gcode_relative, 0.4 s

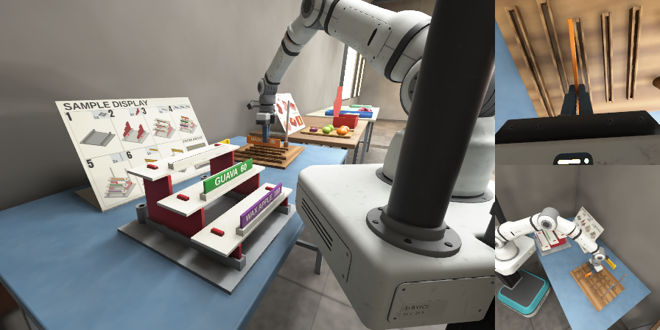R 699 183 881, 0 0 -100, 81 -59 0, 4. Base. Camera -280 360 1100, 94 -9 -32, -9 -100 1

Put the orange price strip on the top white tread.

G91 G1 X-79.8 Y38.7 Z32.0 A0.0 B-0.3 C-21.3 S0.0
